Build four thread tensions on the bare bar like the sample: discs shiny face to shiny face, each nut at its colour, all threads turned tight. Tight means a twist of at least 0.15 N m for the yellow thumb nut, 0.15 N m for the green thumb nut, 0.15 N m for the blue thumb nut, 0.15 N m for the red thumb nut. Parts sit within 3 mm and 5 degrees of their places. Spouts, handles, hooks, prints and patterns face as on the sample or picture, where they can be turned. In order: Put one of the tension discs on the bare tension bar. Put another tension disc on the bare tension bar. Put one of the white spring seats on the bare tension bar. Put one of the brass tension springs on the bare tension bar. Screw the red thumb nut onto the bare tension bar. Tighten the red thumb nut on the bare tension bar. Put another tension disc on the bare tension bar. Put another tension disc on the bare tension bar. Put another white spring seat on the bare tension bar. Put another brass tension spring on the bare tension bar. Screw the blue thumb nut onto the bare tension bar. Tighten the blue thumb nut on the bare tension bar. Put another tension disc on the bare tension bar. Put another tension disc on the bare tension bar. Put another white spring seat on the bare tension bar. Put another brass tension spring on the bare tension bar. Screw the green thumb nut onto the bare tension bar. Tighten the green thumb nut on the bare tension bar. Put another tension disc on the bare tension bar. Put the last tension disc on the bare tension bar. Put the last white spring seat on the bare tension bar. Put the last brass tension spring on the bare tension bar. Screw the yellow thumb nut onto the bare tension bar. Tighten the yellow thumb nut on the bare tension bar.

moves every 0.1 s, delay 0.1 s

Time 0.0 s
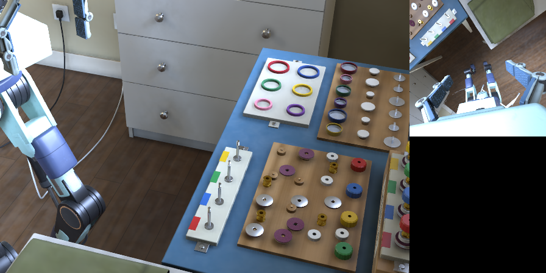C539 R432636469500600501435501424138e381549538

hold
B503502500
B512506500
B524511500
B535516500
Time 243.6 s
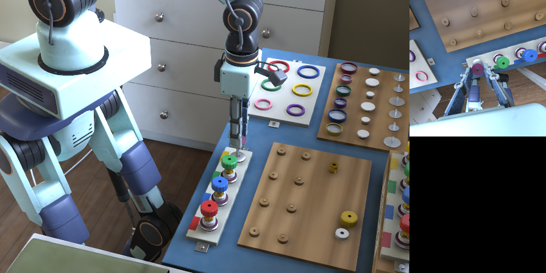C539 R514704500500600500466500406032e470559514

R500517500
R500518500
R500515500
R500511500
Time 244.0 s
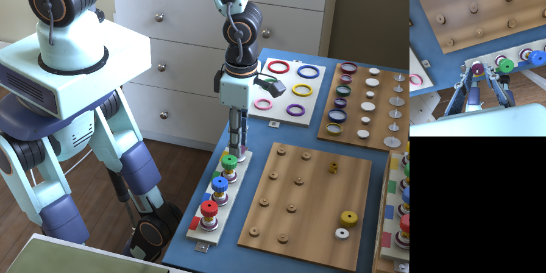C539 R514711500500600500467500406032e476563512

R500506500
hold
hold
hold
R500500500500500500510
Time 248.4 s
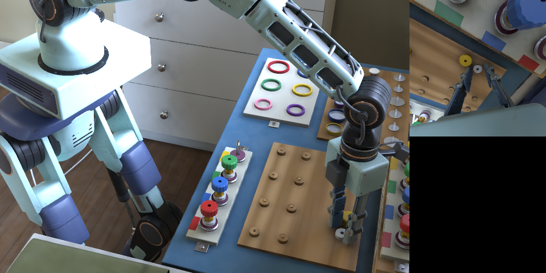C539 R560717444500600500542500409034e493602479

hold
hold
R500500500500500500478
hold
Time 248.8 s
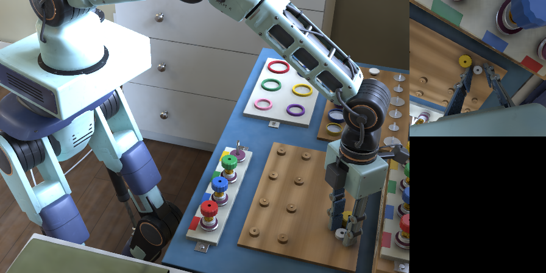C539 R560718444500600499542500409034e493602479

hold
hold
hold
hold
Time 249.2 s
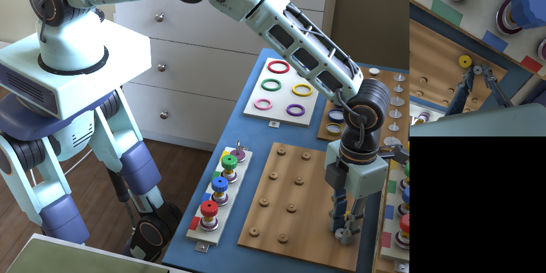C539 R560718444500600500542500409024e493602479

R500494500
R500487501
R497478504500502500500
R492473509501504500500
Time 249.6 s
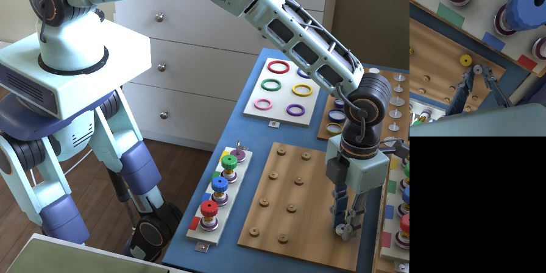C539 R560714445500600499541499409024e493601479

R482475521501507500500
R472483532500510501500
R466488539500512501500
R466491540501514501500
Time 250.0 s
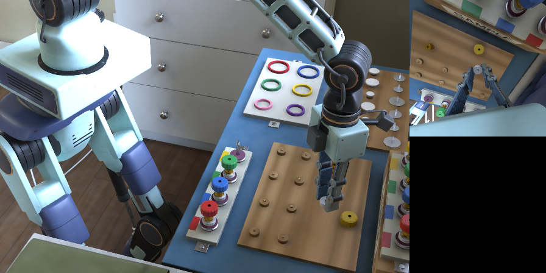C539 R551704456501600499530499404024e487586485

R465492540501515501500
R465493540501516501500
R465493540501516501500
R465494540501516501500
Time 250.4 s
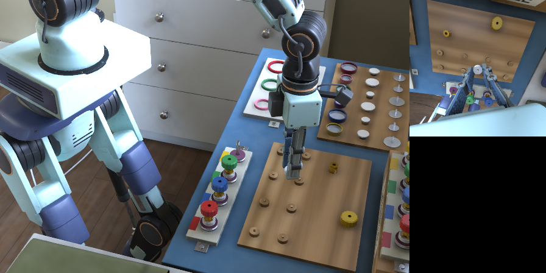C539 R536701474501600500506500400024e479571496

R465496540501516501500
R466499539500515501500
R469503536500514501500
R474506531501513500500
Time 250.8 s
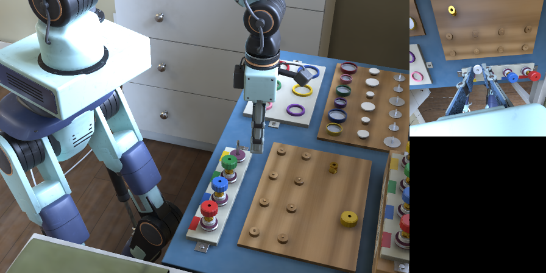C539 R522700492500600499482499402024e471561508

R482506521501511500500
R489504512501509501500
R496501506501505501500
R499500502
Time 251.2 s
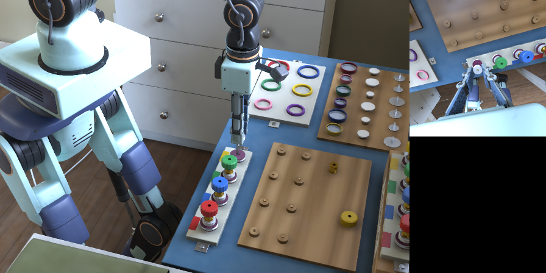C539 R515702500500600500467500406024e468558514

R500500501500500500500
hold
hold
hold
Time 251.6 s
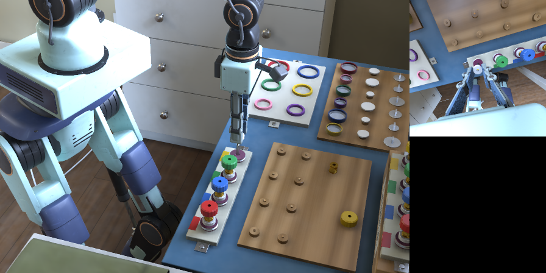C539 R515702500500600500467500406024e468558514

hold
R500502499
R500504499
R500504500
R500503500
R500504500
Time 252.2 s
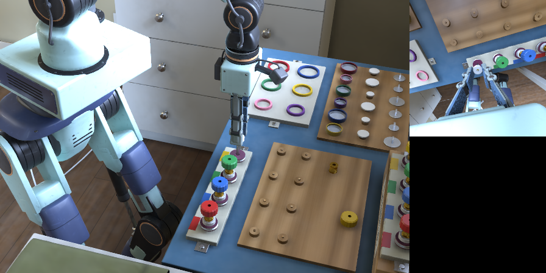C539 R515703500500600500467500406024e469559514

R500506500
R500509500
R500512500
R500515500
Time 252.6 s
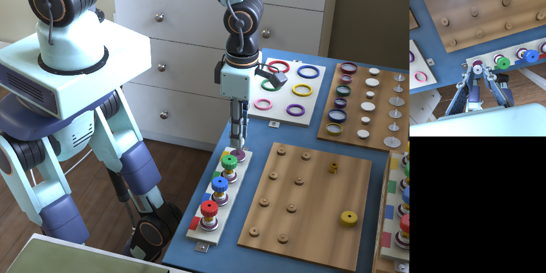C539 R515706500500600500467500406024e471560513

R500516500
R500513500
R500510500
hold
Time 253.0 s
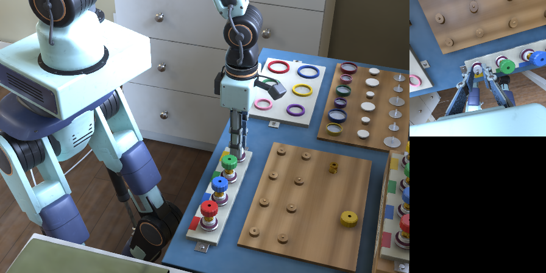C539 R515712500500600500467500406024e476564511

hold
R500501501
R500501501500500500510
R500501500500500500508
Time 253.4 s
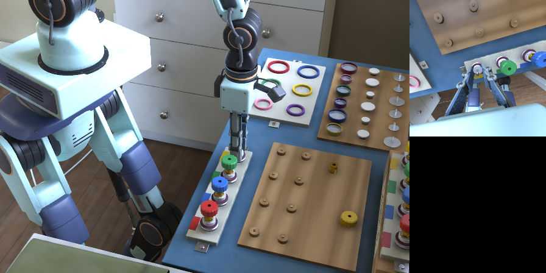C539 R515713500500600500467500406024e477564511

hold
hold
hold
hold
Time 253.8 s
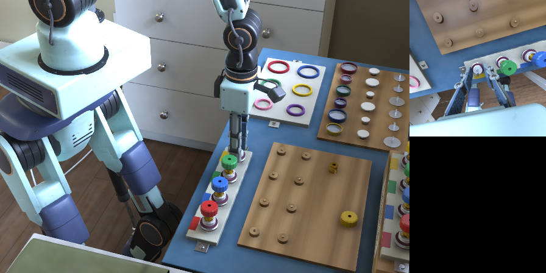C539 R514713500500600500467500406032e477564511

R501495500
R501489500
R502480500
R505474499500500500495
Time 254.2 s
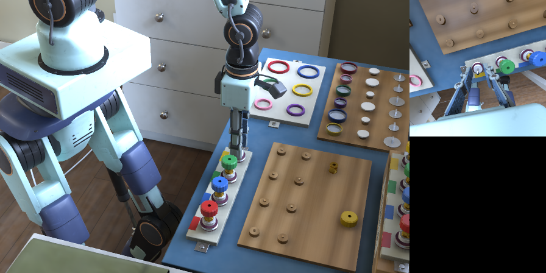C539 R515710500500600500467500406032e476563512

R518476496
R533482494
R544492492
R548500492
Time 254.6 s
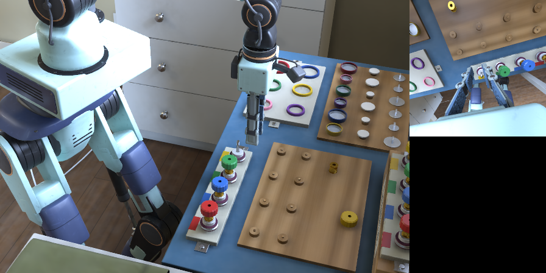C539 R525700498500600500467500406027e472561513

R549507492
R549510492
R548513492
R545515492
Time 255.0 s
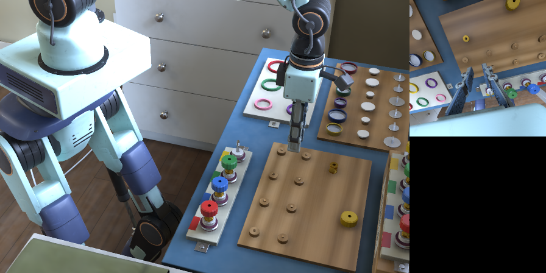C539 R547704494499600500467500406027e485570510

R539514493
R532512494
R522508496
R513505498
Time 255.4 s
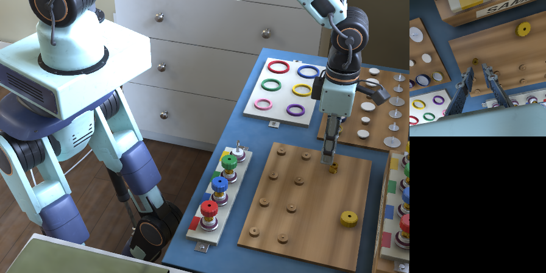C539 R563709490499600500467500406027e496583507

R506502499
R502501499
R501501500
hold
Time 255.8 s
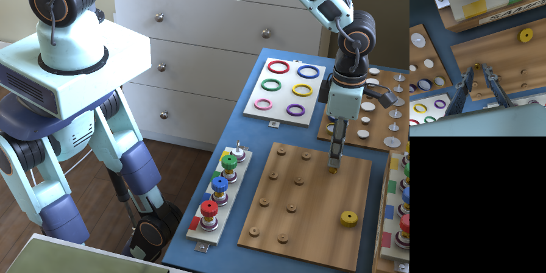C539 R565710490500600500467500406027e498586507

R500500500
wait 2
R500504501
R500508501
R500512501
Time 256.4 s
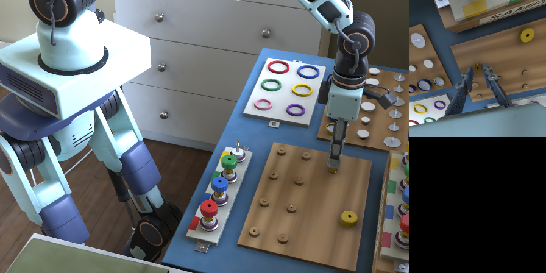C539 R565712490500600500467500406027e499586507

R501513500
R501511500
R500507500
R500503500
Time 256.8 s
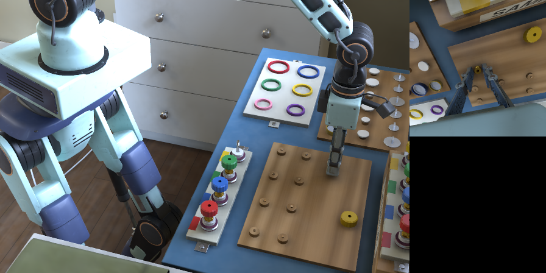C539 R565717490500600500467500406027e501589506

hold
hold
R500500500500500500481
hold
hold
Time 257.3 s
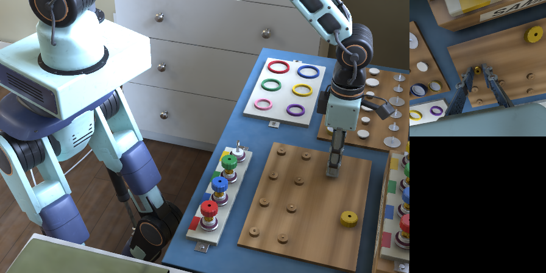C539 R565717490500600500467500406025e501590506

hold
hold
hold
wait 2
R500495500
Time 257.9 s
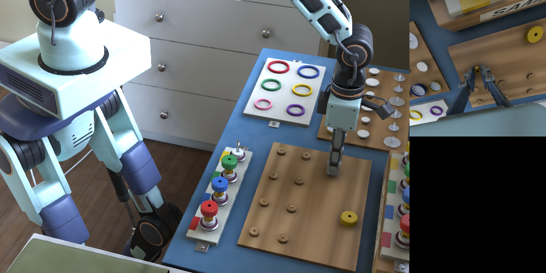C539 R565717490500600500467500406017e501590506

R500489500
R498481501
R493475501
R480475503
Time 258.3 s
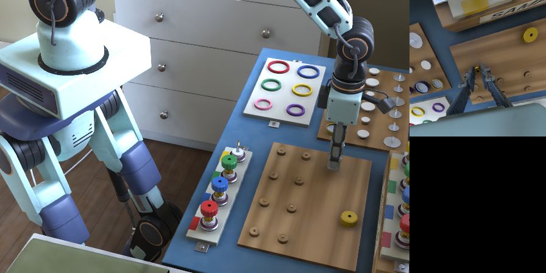C539 R565712490500600500467500406017e499587507

R466478506
R457484507
R453488507
R453490507
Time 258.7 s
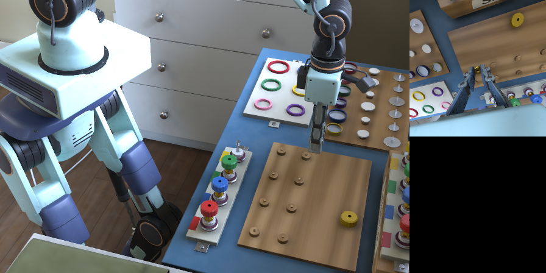C539 R552703493501600500467500406017e488574509

R452491508
R453495508
R454499508
R460502507
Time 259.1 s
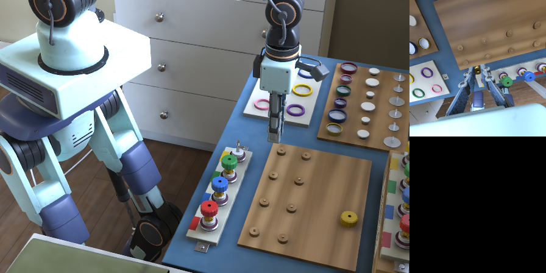C539 R531699497501600500467500406017e475563512

R467505506
R478505504
R487503502
R494501500
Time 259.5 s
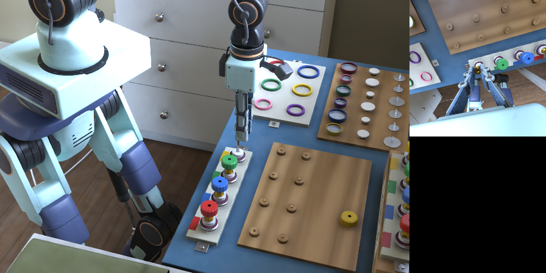C539 R516701500500600500467500406017e468558514

R497501500
hold
hold
hold
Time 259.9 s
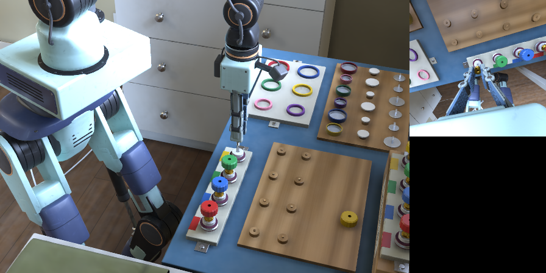C539 R514701500500600500467500406017e468558514

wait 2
R500502500
R500503500
R500503500
R500503500
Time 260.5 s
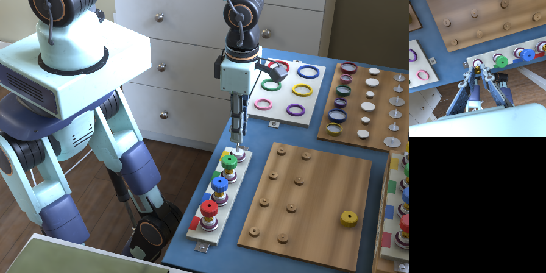C539 R514702500500600500467500406017e468558514

R501504500
R501506500
R500511500
R499515500
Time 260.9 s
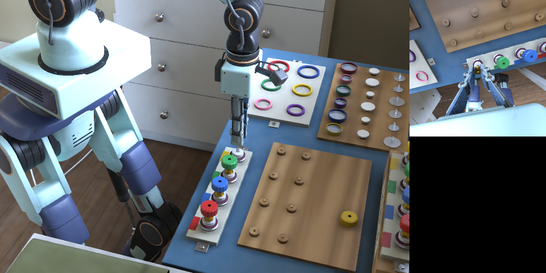C539 R515704500500600500467500406017e470559513

R500515500
R500513500
R500507500
R500502501
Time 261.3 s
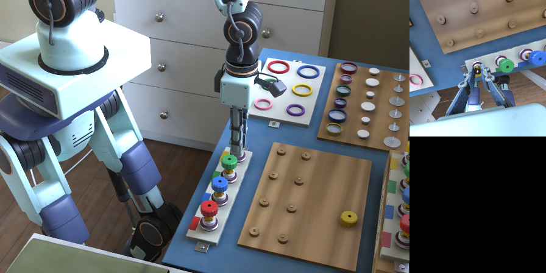C539 R515710500500600500467500406017e475563512

hold
hold
R500501500500500500510
R500501500500500500508
